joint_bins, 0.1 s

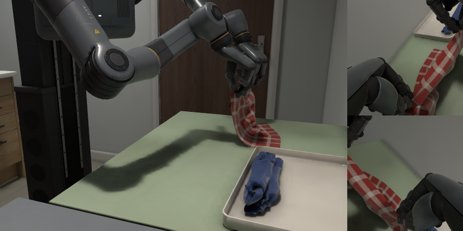R joints 35 15 -61 110 10 -93 63, 470 90 153, -7 0 -100, 97 21 -7, 0, tips 16 39 123, 24 50 125, 6 49 124, -14 43 56. L joints 31 98 -60 132 54 -32 40, 475 281 151, -8 -1 -100, -91 40 7, 0, tips 15 -39 123, 24 -51 125, 6 -50 125, -14 -43 57. Torso joints 725. Base. Camera 636 -839 333, -35 90 -26, 93 36 0

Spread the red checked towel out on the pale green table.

120 130 119 132 119 130 134 0 128 128 128 128 128 128 128 128 128 128 128 128 113 131 127 132 102 136 145 0 128 128 128 128 128 128 128 128 128 128 128 128 128 128 128 128
